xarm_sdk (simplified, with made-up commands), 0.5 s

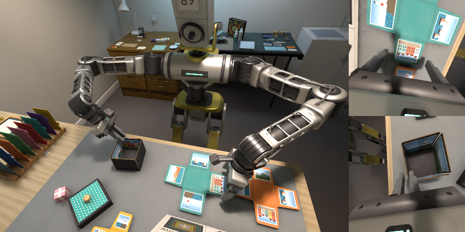R 391 -260 98, -9 46 -88, 99 15 -2, 14. L 465 177 54, 0 -23 -97, -100 0 0, 105. Base. Camera 771 114 634, -70 -24 -68, -26 96 -7
right.set_servo_cartesian([391.4, -259.5, 97.8, -178.7, -28.0, 98.2])
right.set_gripper_position(107)
left.set_servo_cartesian([465.5, 176.7, 53.8, -179.8, -13.1, -90.3])
left.set_gripper_position(809)
base.move(0.0, 0.0, 0.0)

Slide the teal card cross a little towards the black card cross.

right.set_servo_cartesian([391.5, -259.7, 97.4, -178.7, -28.0, 98.2])
left.set_servo_cartesian([464.9, 176.1, 47.2, -179.9, -13.0, -90.2])
base.move(-0.2, 0.0, 0.0)
